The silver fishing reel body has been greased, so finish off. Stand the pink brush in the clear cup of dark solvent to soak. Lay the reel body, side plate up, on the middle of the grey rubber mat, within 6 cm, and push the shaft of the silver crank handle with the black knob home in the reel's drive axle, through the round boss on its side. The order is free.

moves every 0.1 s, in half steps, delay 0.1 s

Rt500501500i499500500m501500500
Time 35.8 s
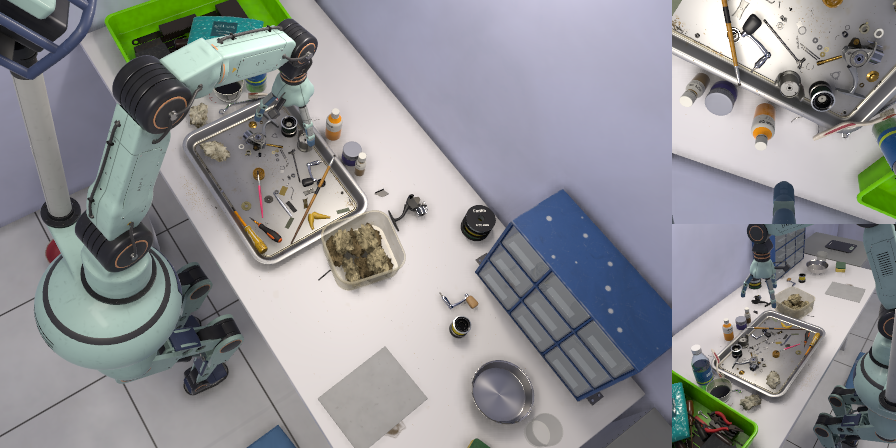C563 R495814474500600499445501583142t500418647i571541647m429541647e437724417

R497504497t500512500i490494500m510494500
R492512488
R485522477502498501500t500511499i491495499m509495499
R477532467504498500500t500507499i491495499m509495499
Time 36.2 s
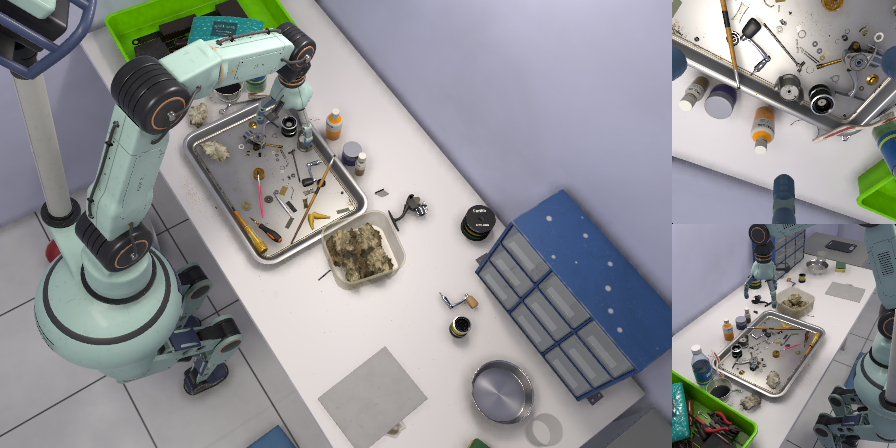C563 R494816473500600499445500583126t500429647i561535647m439535647e436723417

R471538460506498500500t500506500i490495500m510495500
R470540456504496501500t500505500i490494500m510494500
R472540457504496501500t500506500i489494500m511494500
R469542458504498500500t500507500i490494500m510494500
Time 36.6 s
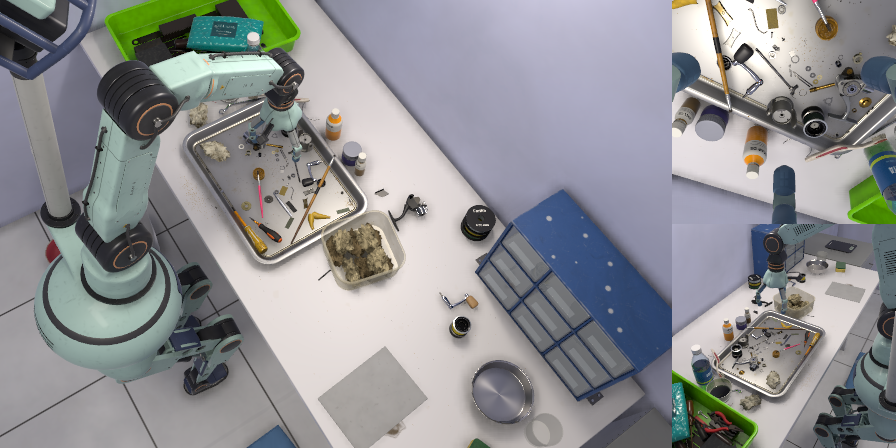C563 R488824464499600503443497582105t500437647i551530647m449529647e432720412

R470542456504498500500t500508500i490494500m510494500
R470540456504496500500t500508500i490494500m510494500
R470542456504496501500t500508500i490494500m510494500
R469542458504498501500t500509500i490494500m510494500
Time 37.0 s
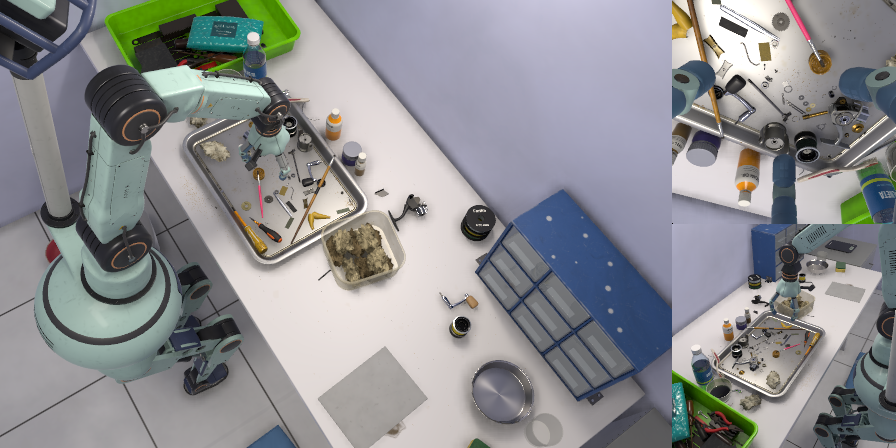C563 R481834455499600507441494580080t500446646i539523647m461523647e428718407

R472544461504498501500t500510500i490494500m510494500
R477546467504496500500t500512500i490494500m510494500
R484554474504496500500t500512500i489494500m511494500
R490560483504498501500t500512500i491495500m509495500
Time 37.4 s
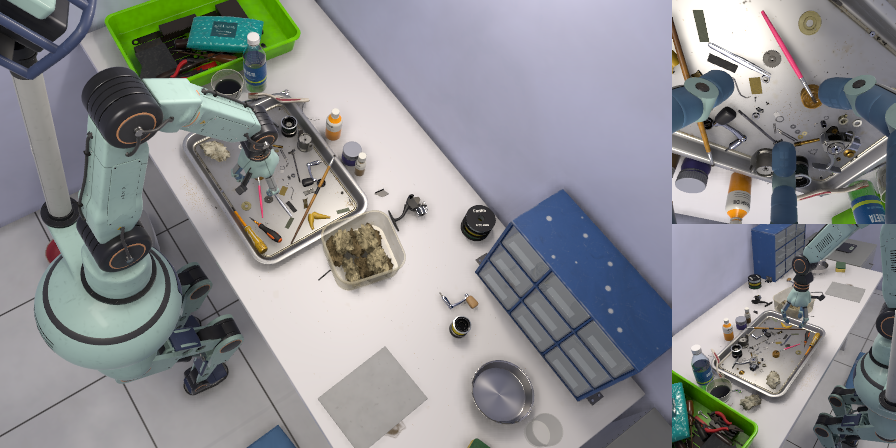C563 R475844447499599511439491579054t500459647i527516647m473516647e427718406

R495562491504498501500t500512500i495497500m505497500
R500562496504498500500t500512500i497498500m503498500
R501552498504498500500t500503499i495497498m505497498
R500534500t500511496i483490492m517490492
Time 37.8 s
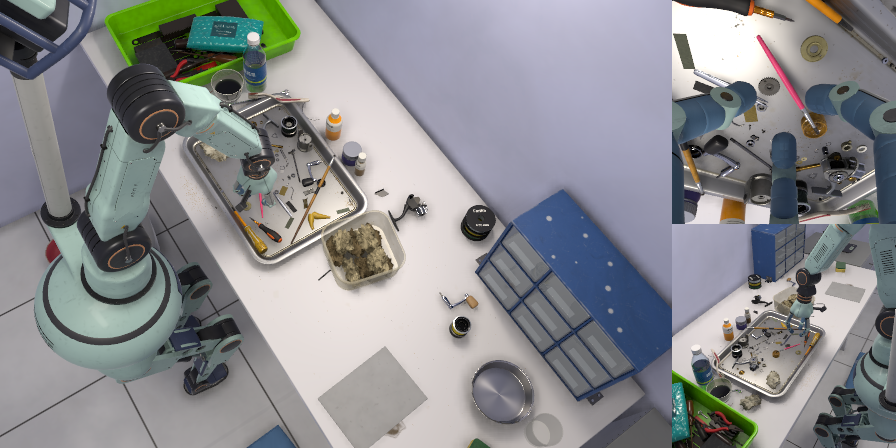C563 R474857445498599514438488577034t500473647i521512647m479512647e435721411

R500518500t500504499i495497498m505497498
Rt500512497i489494495m511494495
Rt500499502i509505504m491505504
hold
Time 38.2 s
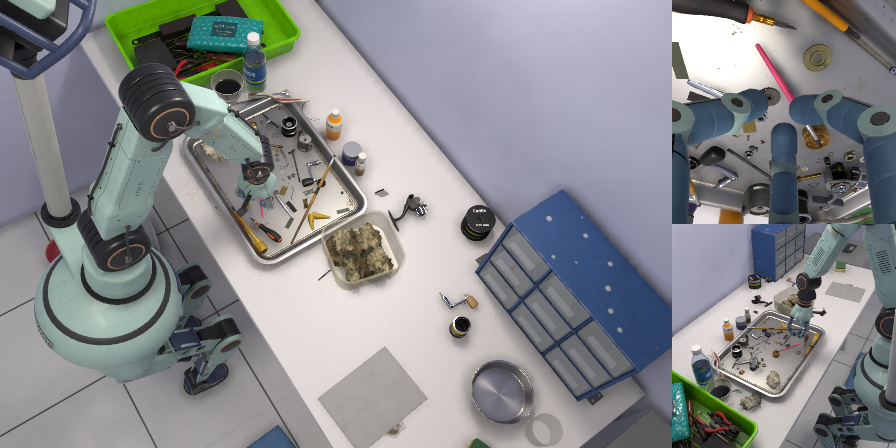C563 R474861445497599514437487577011t500482644i510506642m490506642e439723413

hold
R499504502t500495501i507504502m493504502
R500510506
R504520512
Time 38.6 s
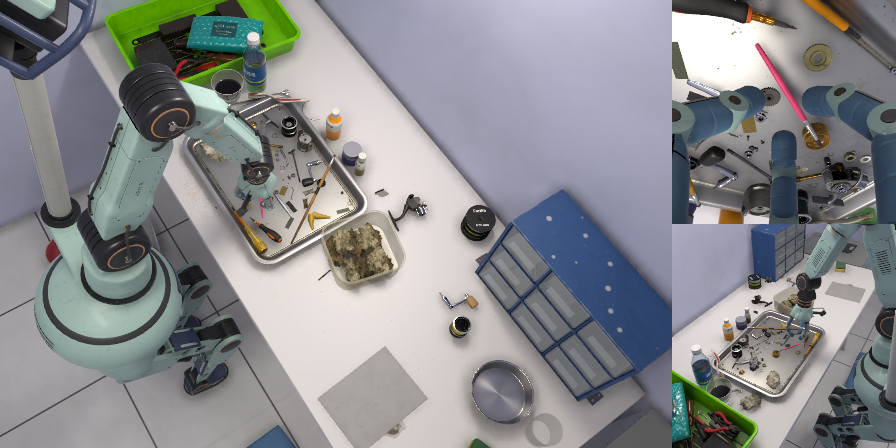C563 R474861445498599514437487577030t500476646i520511646m480511646e439723413

R506532517i502501500m498501500
R505538519500502500500
R503536519
R505528515
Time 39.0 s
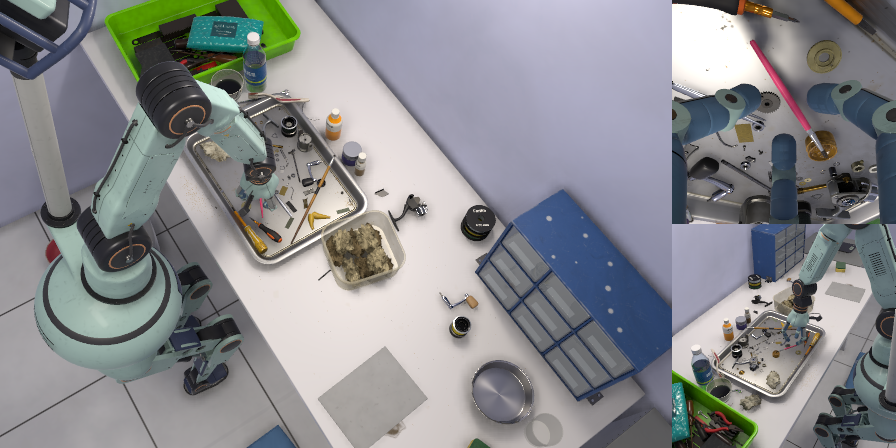C563 R475868449497599514438487577035t500475646i522513647m478513647e445727418

R502518512
R500510506
hold
hold
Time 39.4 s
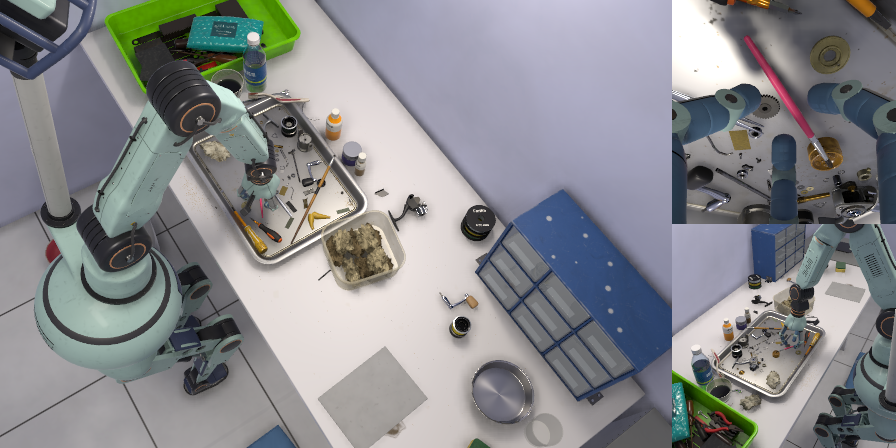C563 R476872451498599514438487577035t500475646i522513647m478513646e448730421

Ri499500500m501500500
R503502499
R503506499
R501512498t500505499i494496498m506496498
R501518498t500503500i498499500m502499500
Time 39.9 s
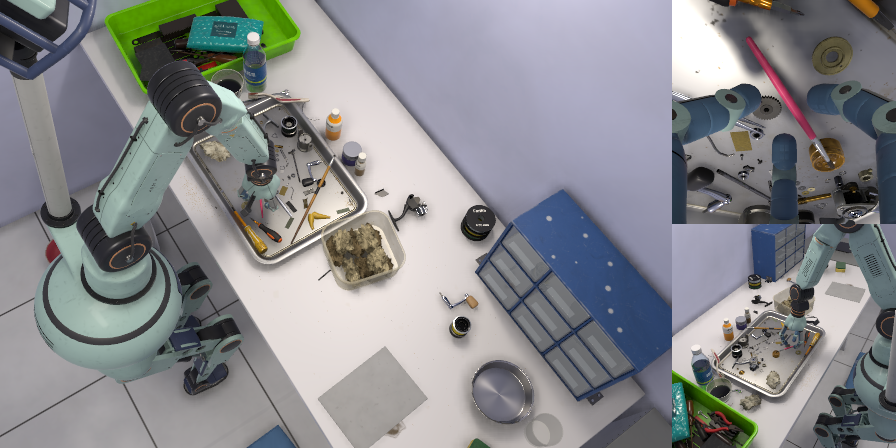C563 R476872451498599514438487578034t500475646i522513646m478513646e449731421

R501516498502502501500t500505498i493496497m507496497
R501510498t500499501i501501501m499501501
Rt500499501
hold
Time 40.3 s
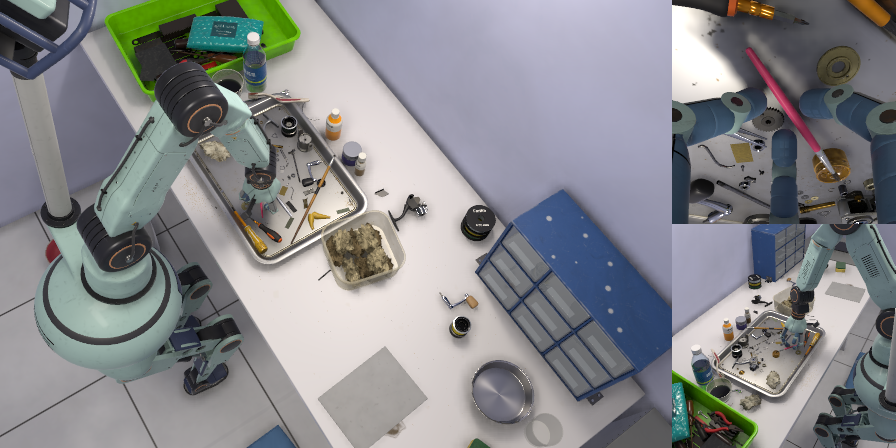C563 R476875450497599515439487578024t500479645i517510645m483510645e451733423

hold
Ri501500500m499500500
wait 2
R498502499t500506500i496498500m504498500
hold
Rt500506500i496498500m504498500
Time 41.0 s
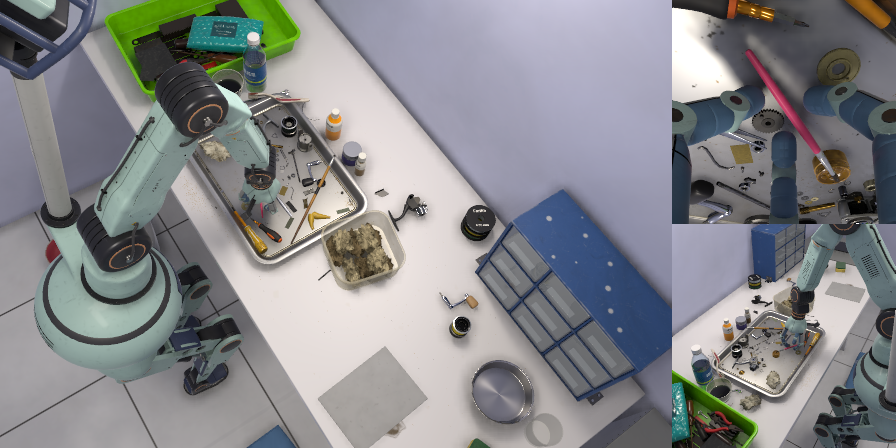C563 R476876450498599515439487578028t500478647i519511646m481511646e451733423

Rt500506500i496497500m504497500
Rt500505500i496497500m504497500
Rt500506500i496497500m504497500
Rt500506500i496498500m504498500
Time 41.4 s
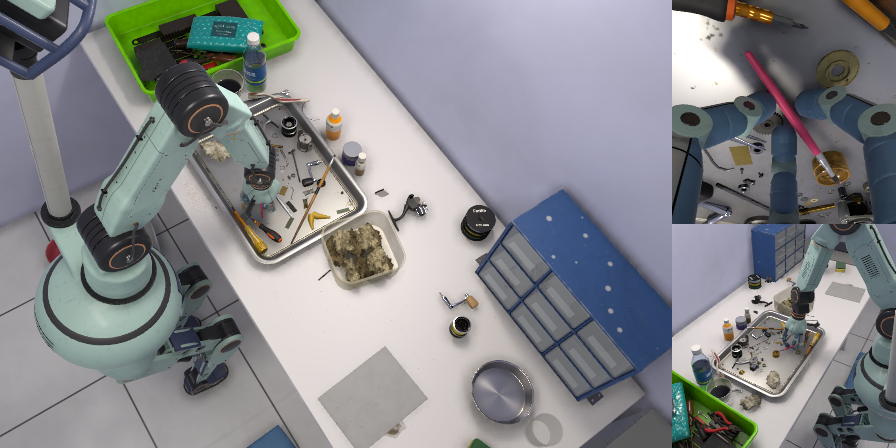C563 R476876450498599515439487578015t500486647i514508647m486508647e451733423

Rt500506500i496498500m504498500
Rt500506500i495498500m504498500
Rt500505499i500500499m504497500
Rm505497500
